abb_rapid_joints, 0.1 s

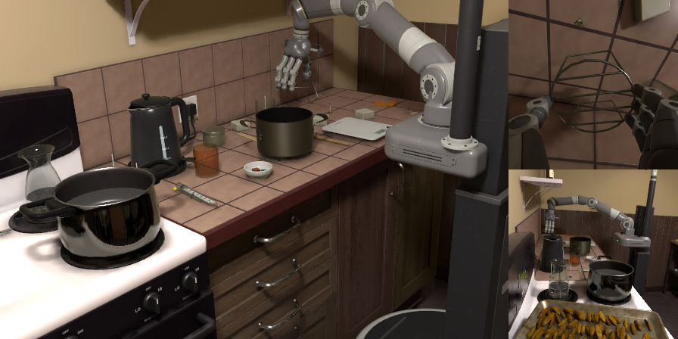R joints 23 59 13 40 -33 88 -140, 806 -233 1037, 14 3 -99, -14 99 1, 142, tips 0 -84 176, 30 74 178, 0 81 179, -30 73 178. Torso joints 784. Base. Camera -673 1510 1575, 66 -66 -37, -72 -69 -5
MoveAbsJ [23.3,59.4,12.6,40.3,-32.8,87.7,-139.8], vmax, fine, tool0;
g_MoveTo 141.6;
Set_thumb [0.0,-84.3,176.1];
Set_index [30.3,74.1,178.1];
Set_middle [0.0,80.6,178.8];
Set_ring [-30.3,72.7,178.2];
Set_torso [783.6];
Set_base [0.0,0.0,0.0];

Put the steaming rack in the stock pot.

MoveAbsJ [25.2,50.5,12.6,53.1,-30.5,82.4,-132.6], vmax, fine, tool0;
g_MoveTo 126.7;
Set_thumb [0.0,-68.1,179.9];
Set_index [30.3,66.0,179.5];
Set_middle [0.0,74.3,180.3];
Set_ring [-30.3,63.4,179.5];
Set_base [0.1,0.0,0.0];
